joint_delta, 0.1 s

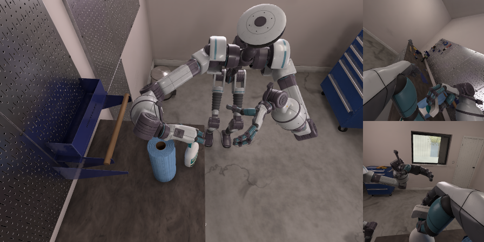R joints 111 49 -43 72 126 -105 -23, 723 -319 247, -42 32 -85, 35 92 17, 38, tips 22 28 153, 29 86 155, 6 87 154. L joints 94 20 -40 122 40 -67 114, 692 -158 313, 9 -98 -20, -99 -11 5, 119, tips 21 30 142, 30 -146 143, 6 -146 144. Torso joints 352. Camera 1223 -352 1033, -59 -3 -81, -6 100 1

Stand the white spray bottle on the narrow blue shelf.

R500500500500500500500493t500504500i500495500m500495500 Lt500500501i500500500m500500499
